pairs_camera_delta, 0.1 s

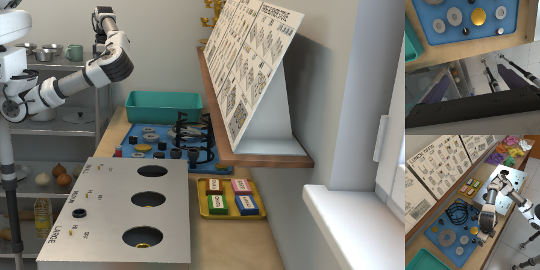R -380 -239 1752, -5 94 33, 4 33 -94, 110. Base. Camera 667, 5 -94 -33

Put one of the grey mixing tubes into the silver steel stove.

position x=+27 y=+0 z=-3 rotation rx=+0.0 ry=+0.5 rz=+0.2
